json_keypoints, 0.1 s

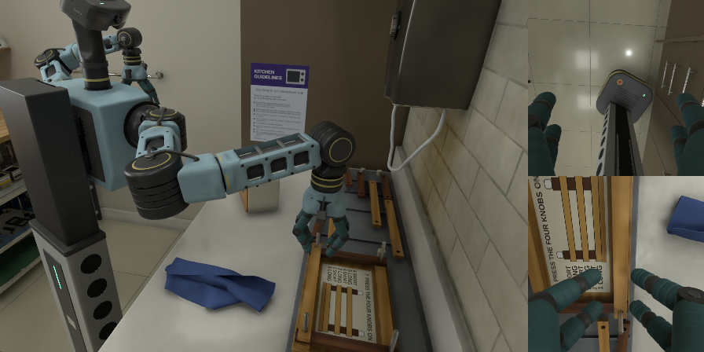R 133 -632 120, 0 0 -100, -43 90 0, 28, tips 19 -22 131, 19 22 131, -19 22 131, -19 -22 131. L 321 260 222, 0 0 -100, 48 -88 0, 112, tips 19 66 131, 19 -66 131, -19 -66 131, -19 66 131. Base. Camera -402 -896 563, 71 55 -45, 62 -79 2
{"right": {"points": [133.2, -632.3, 239.6, 143.5, -653.9, 119.7, 123.0, -610.9, 119.6], "thumb": [18.9, -21.8, 130.8], "index": [18.6, 21.9, 130.7], "middle": [-18.6, 21.8, 131.2], "ring": [-18.6, -22.0, 130.7]}, "left": {"points": [321.6, 260.0, 341.9, 352.7, 202.2, 221.8, 289.8, 317.9, 222.0], "thumb": [18.5, 66.1, 131.0], "index": [18.6, -66.1, 131.1], "middle": [-18.6, -66.1, 131.1], "ring": [-18.6, 66.1, 131.0]}, "base": [0.0, 0.0, 0.000]}

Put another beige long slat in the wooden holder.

{"right": {"points": [198.8, -611.6, 244.1, 209.6, -633.6, 124.1, 188.3, -589.2, 124.1], "thumb": [18.9, -22.4, 130.8], "index": [18.6, 22.1, 130.6], "middle": [-18.6, 22.3, 131.3], "ring": [-18.6, -22.8, 130.9]}, "left": {"points": [322.4, 259.9, 341.8, 353.4, 202.0, 221.7, 290.5, 317.7, 221.9]}}
